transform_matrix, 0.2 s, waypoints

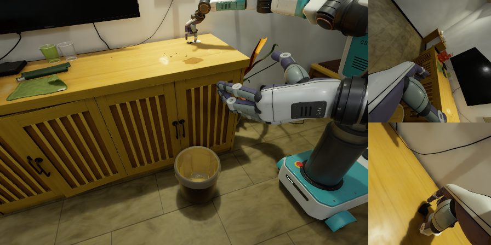R 425 -837 756, 0 -1 -100, 42 -91 1, 27, tips 12 14 126, 22 85 123, 5 28 83, -8 27 79, -17 28 70. L 623 102 964, 2 -100 2, -94 -1 34, 93, tips 15 10 122, 21 -103 119, 4 -105 123, -13 -106 119, -28 -102 98. Camera 819 376 1120, -19 -75 -64, -95 29 -6
right matrix: 0.908 0.419 0.002 0.425 0.419 -0.908 -0.006 -0.837 -0.001 0.007 -1.000 0.756; gripper: 0.027; thumb: 0.012 0.014 0.126; index: 0.022 0.085 0.123; middle: 0.005 0.028 0.083; ring: -0.008 0.027 0.079; little: -0.017 0.028 0.070
left matrix: 0.345 -0.939 0.019 0.623 0.022 -0.012 -1.000 0.102 0.939 0.345 0.016 0.964; gripper: 0.093; thumb: 0.015 0.010 0.122; index: 0.021 -0.103 0.119; middle: 0.004 -0.105 0.123; ring: -0.013 -0.106 0.119; little: -0.028 -0.102 0.098

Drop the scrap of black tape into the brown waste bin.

right gripper: 0.022; thumb: 0.013 0.016 0.126; index: 0.021 0.078 0.123; ring: -0.008 0.026 0.078; little: -0.016 0.029 0.072
